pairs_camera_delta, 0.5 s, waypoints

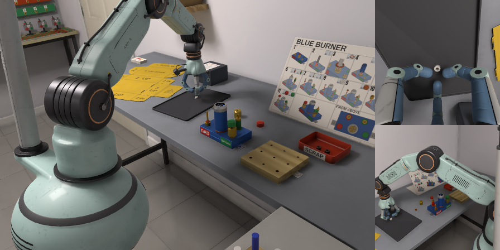R 39 -136 1362, 8 89 46, -9 -45 89, 23, tips 0 -19 133, 16 10 133, -17 10 132. Base. Camera 1404, -9 -88 -46

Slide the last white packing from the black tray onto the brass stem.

position x=-1 y=+23 z=+10 rotation rx=-0.1 ry=+0.0 rz=+0.0 grip=-1 thumb thumb_x=+0 thumb_y=+0 thumb_z=+0 index index_x=+0 index_y=+0 index_z=+0 middle middle_x=+0 middle_y=+0 middle_z=+0 | base forward=+0 left=+0 turn_left=+0.0
